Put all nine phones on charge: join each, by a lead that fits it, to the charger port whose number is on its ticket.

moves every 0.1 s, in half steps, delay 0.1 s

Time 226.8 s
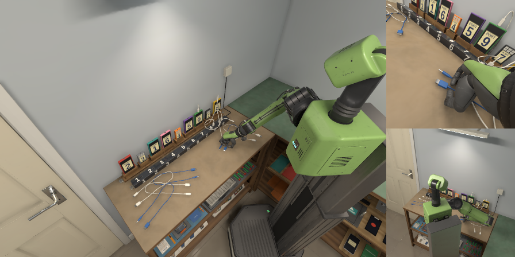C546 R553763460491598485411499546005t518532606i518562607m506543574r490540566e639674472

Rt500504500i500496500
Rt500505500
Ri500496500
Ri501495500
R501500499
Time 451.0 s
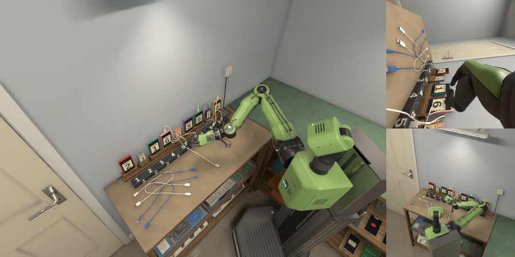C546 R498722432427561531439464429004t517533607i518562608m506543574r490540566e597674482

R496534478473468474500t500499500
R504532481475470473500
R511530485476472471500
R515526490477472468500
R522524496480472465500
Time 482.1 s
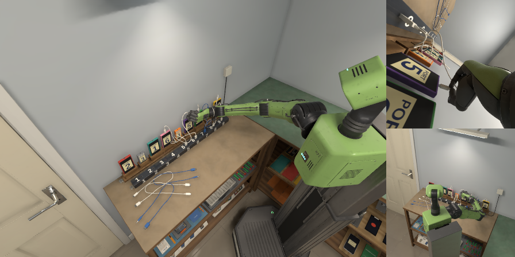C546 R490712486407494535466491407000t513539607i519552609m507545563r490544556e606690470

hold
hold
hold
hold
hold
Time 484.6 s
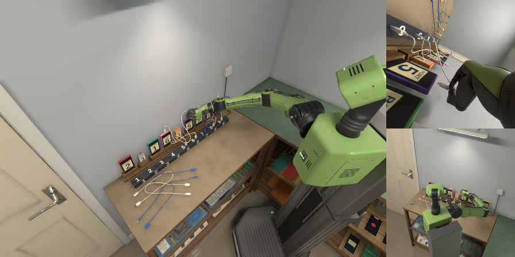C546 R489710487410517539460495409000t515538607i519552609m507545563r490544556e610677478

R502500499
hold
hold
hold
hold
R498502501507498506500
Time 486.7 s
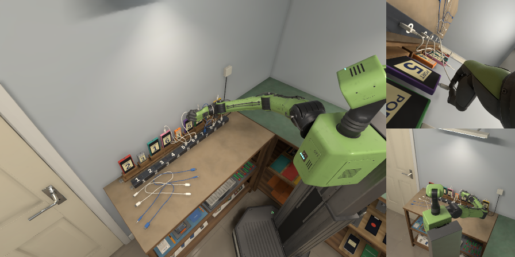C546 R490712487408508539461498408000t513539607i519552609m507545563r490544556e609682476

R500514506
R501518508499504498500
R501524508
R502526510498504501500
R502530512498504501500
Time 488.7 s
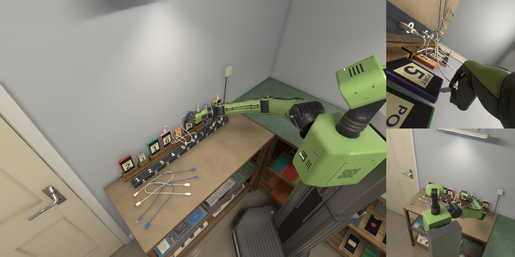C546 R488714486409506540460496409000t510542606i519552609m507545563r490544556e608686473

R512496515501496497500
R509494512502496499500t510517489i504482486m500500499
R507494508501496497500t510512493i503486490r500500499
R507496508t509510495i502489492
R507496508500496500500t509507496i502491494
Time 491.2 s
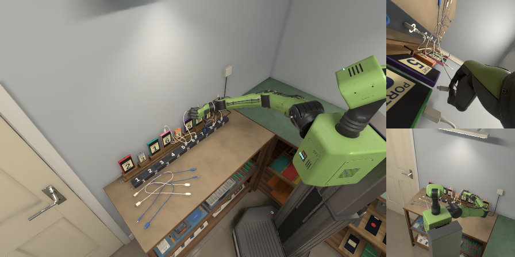C546 R491710490406509533466497406000t513538607i519551609m506544568r490541561e609679477

R493494494478500500500
R493494492472500500500
R491498493470502499500
R491500493470502501500
R493500494477502500500
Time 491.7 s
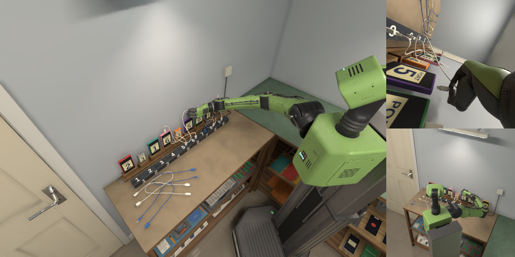C546 R489710488406516531465477409000t513538607i519551609m506544568r490541561e608681476

R496502495484500502500
R499500496492500501500
hold
R499498498
hold
R500500500498500501500
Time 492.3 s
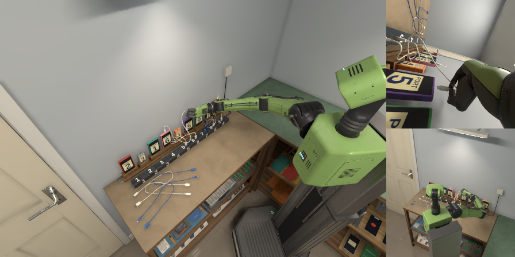C546 R488710487406519530466467412000t513538607i519551609m506544568r490541561e607684474

hold
hold
hold
R502502499
R502504499
R503508501500502500500
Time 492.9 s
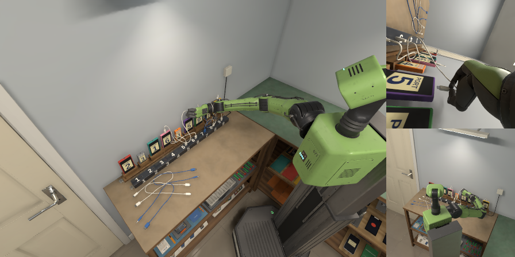C546 R489710487406519529466467412000t513538607i519551609m506544568r490541561e606684474

R503510501
R500510500500502500500
R500510500500502500500
R500508500m500500501
Rr500500501
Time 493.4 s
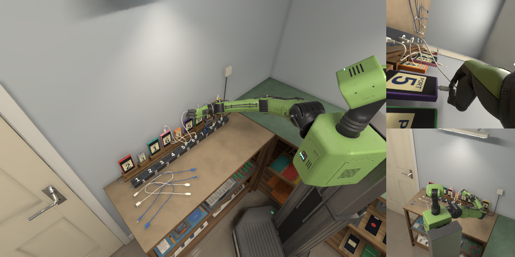C546 R489712487407518531465467413000t513538607i519551609m506544568r490541561e606686473

Rm500500501
Rm500500501
hold
Rm500500501r500499501
hold
Rm500500501
R501508502
R501510502500502500500
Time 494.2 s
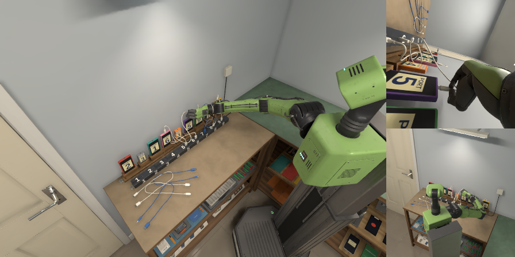C546 R489712487407518531465467413000t513538607i519551609m507544570r490540563e606686473

R502514499
R502518499
R503522501499504498500
R501524504
R502526506497504499500
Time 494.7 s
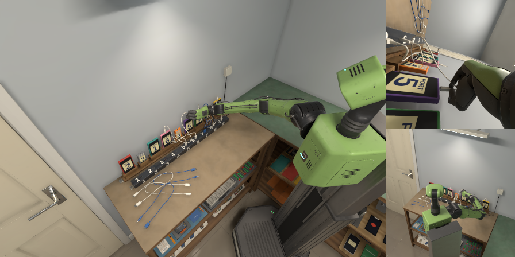C546 R489713487407518532464467413000t513539607i519553609m507544570r490540563e606687473

R502524506
R502526506497504499500
Rt507507496i502491494
R500524506
R500524506499502498500t507508496i502489493m500500499r500501499
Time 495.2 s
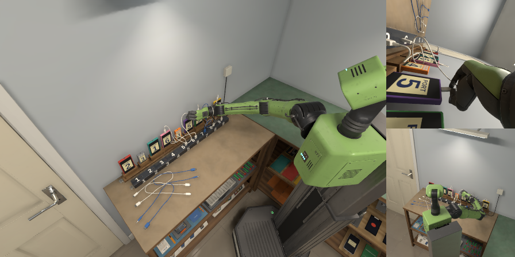C546 R489714486407518533463466414000t511540607i519553610m507544570r490540563e606688471

hold
R500522506
R497512508499502498500t507509495i501487492m500500499r500500499
R494502507
R495502504502500499500t506505497i500492494m500500501r500500501
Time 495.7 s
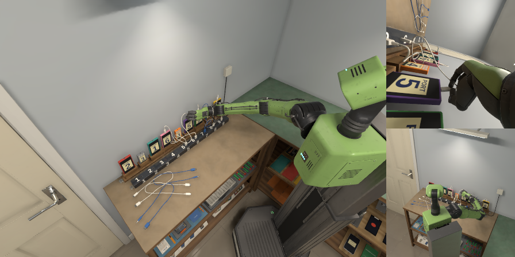C546 R488714487407518533463466414000t512540607i520553610m507544569r490541561e606688472

R498502501t505497500i499503497m500500503r500499503
Rt504491501i499511498m500500502r500499505
Rt505490502i499512500m500500502
Rt505489502i499509501m500500502
Rt504493500i500503500
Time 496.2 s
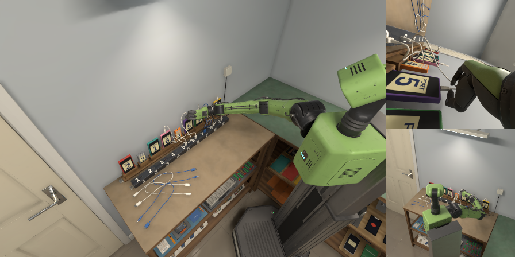C546 R488714487407518533463467413007t517531608i518563608m507544572r490540566e606687472

Rt501498499m500500502
Rt499502499i500499500
R507498497499496498500
R516498498501490497500
R533496498502480495500
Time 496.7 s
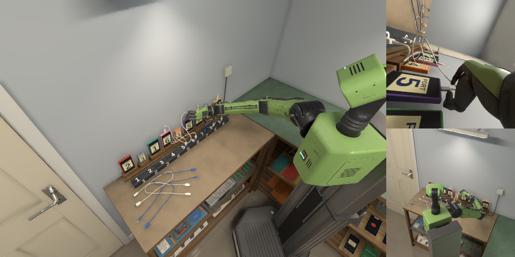C546 R489714487407518532464467413010t518529607i518564608m507543574r490540566e606687472

R549492498502472495500
R563482501501462497500
R572468502501458502500
R572458504498456505500
R566454504495460508500
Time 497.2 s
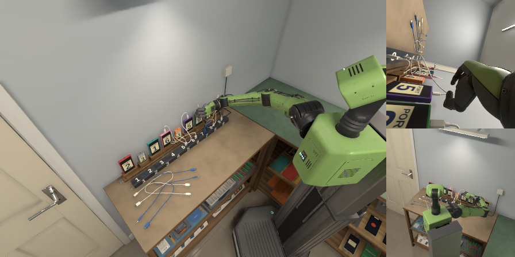C546 R505708486402519500494468405009t518529607i518564608m507543574r490540566e610676479

R542466503496474506500
R517486500
hold
hold
R498484490502494489500t500503500i500498500
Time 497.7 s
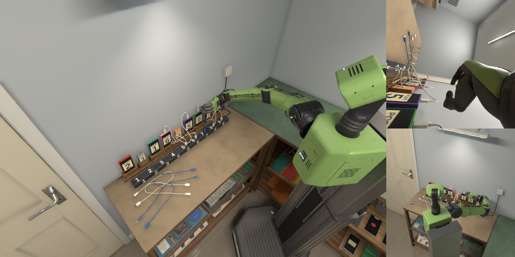C546 R510704486402516488506466406009t518529607i518564608m507543574r490540566e609673480

R496468478503486475500t500503499i500497499m500500499r500500499
R491450465508480458500t500502500i500499500m499500500r499500500
R489444455510478449500t500503498i500496498m500500499r500500499
R487440449514478443500t499500500i500500501m500500501r500500501
R487444449518480442500
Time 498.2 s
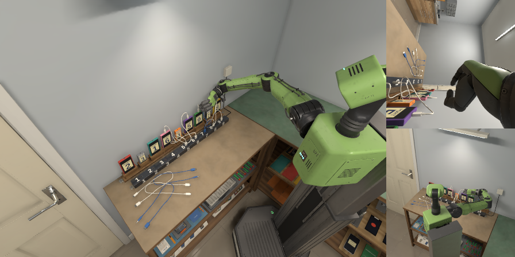C546 R509695478414546477509469405004t518533606i518561607m506543573r490540566e607655485

R483446451521484443500t500499501i500502501
R483446451523488442500
R482448449524490441500
R482448447524494441500
R479448446525500443500
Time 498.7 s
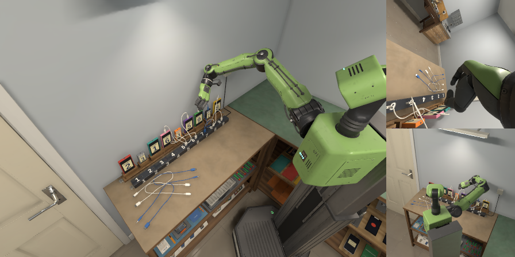C546 R506682465456588484508486401005t518532607i518562608m506543574r490540567e584615477

R479446446525506443500
R479446446525512443500
R482448447527514447500
R485458456523514459500
R490472468515512473500
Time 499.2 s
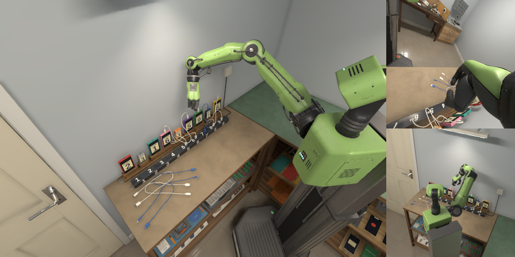C546 R503671453498600505498505400005t518532607i518562608m506543574r490540567e567600459

R498486484508508486500
hold
hold
R500500500500500500500
hold
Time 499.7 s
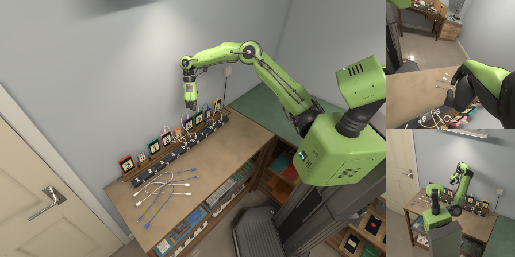C546 R502668451508599510494511401005t518532607i518562608m506543574r490540567e562598452

R499500498 B500500501
B500500510
B500500527
R499500498 B500500546
B500500559
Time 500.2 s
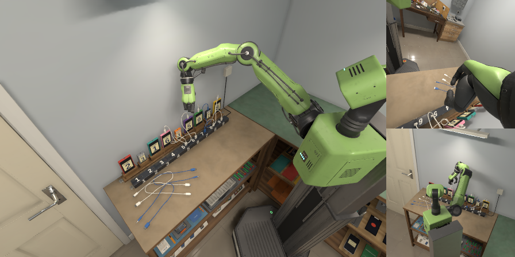C546 R499668445507599510498511401005t518532607i518562608m506543574r490540567e559598450

R498500492 B500500564
B500500561
B500500550
B500500533
B500500514
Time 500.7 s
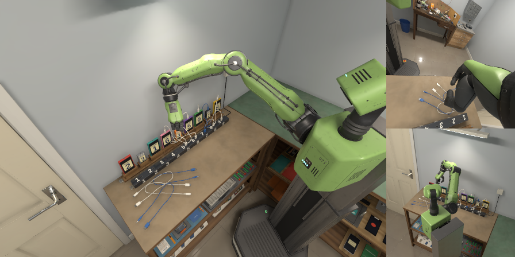C546 R484668414505599512518511402006t518532607i518562608m506543574r490540567e543598432

R501500506
hold
hold
hold
hold
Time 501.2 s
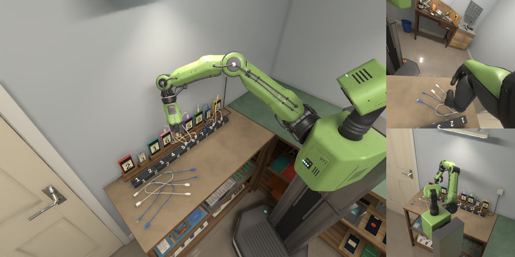C546 R484668413505599512519511402006t518532607i518562608m506543574r490540567e541598429

hold
R500504500
R500512500e500512500
R500522500e500524500
R500530500e500532500
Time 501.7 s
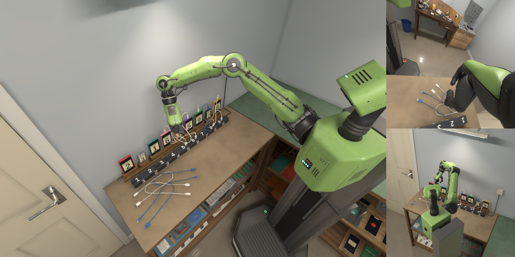C546 R484670413505599512519511402006t518532607i518562608m506543574r490540567e541599430

R500534500e500536500
R500544500e500542500
R502552500e498546500
R500552500e498546500
R500546498e500544500
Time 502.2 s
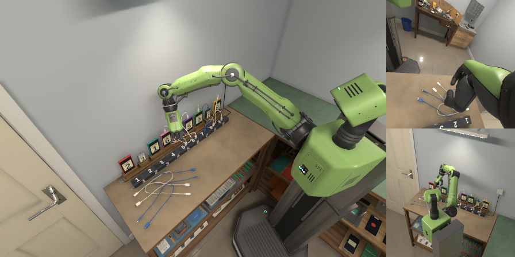C546 R484682413505599512519511402006t518532607i518562608m506543574r490540567e541611430

R500544498e500544500
R502542498e500544500
R500542500e500544500
R500544500e500544500
R500542500e500542500
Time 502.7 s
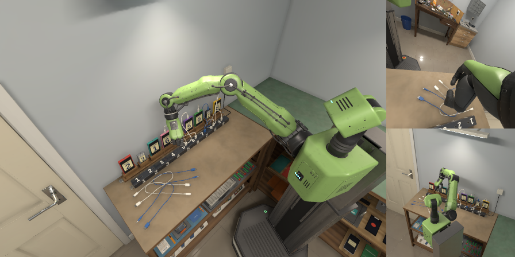C546 R484693413505599512519511402006t518532607i518562608m506543574r490540567e541620430

R500544500e500542500
R500542500e500542500
R500540500e500542500
R500540500e500542500
R500540498e500542500
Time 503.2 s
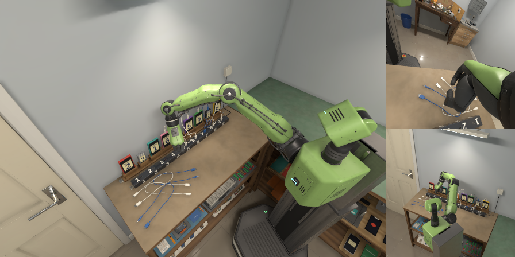C546 R484705413505599512519511402006t518532607i518562608m506543574r490540567e541633430

R502544498e500544500
R502542498e500544500
R500544500e500544500
R500542500e500544500
R500546500e500546500
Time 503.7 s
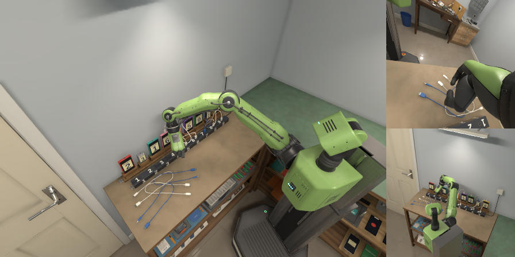C546 R484715413505599512519511403006t518532607i518562608m506543574r490540567e541642430

R500546500e500546500
R500546500e500544500
R500540500e500542500
R500540500e500542500
R500542500e500542500
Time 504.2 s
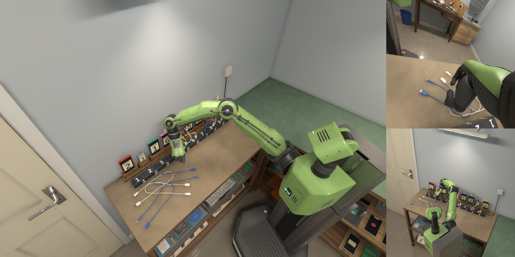C546 R484726413505599512519511402006t518532607i518562608m506543574r490540567e541654430

R500542500e500542500
R500542500e500542500
R500540498e500542500
R502542498e500542500
R502540498e500542500
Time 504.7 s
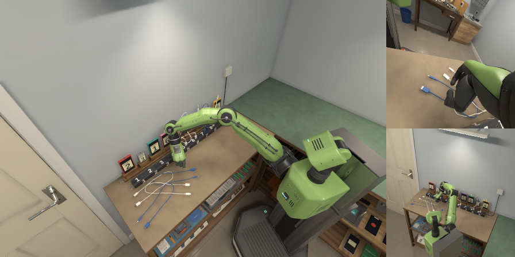C546 R484738413505599512519511403006t518532607i518562608m506543574r490540567e541667430

R500540500e500542500
R500534500e502540500
R500526500e502534500
R500516500e502522500
R500508500
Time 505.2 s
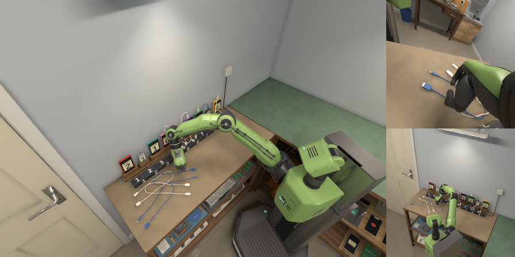C546 R484745413505599512519511402006t518532607i518562608m506543574r490540567e541675430

hold
hold
hold
R508530501498500498500
R514554502498500496500
R512546503498500496500
